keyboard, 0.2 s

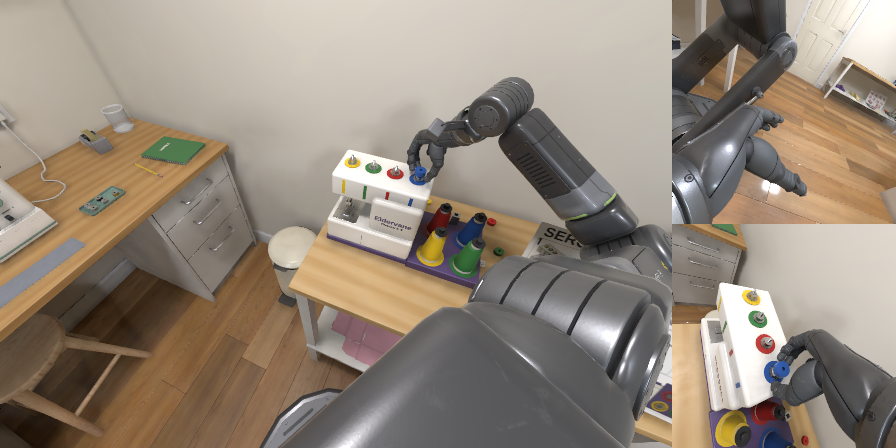R 206 394 502, 0 100 -1, -39 1 92, 33, tips 15 23 124, 24 71 125, 7 72 125, -10 41 61, -22 40 55. L -220 880 -344, 12 47 -88, -99 3 -12, 96, tips 15 12 123, 21 -106 124, 4 -106 125, -13 -107 122, -28 -104 102. Base. Head -37 49. Camera 1419, 1 76 65, 100 -1 0

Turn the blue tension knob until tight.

R> w1 q22 x1 middle 0 -1 1 ring 0 0 1 little 1 -1 3
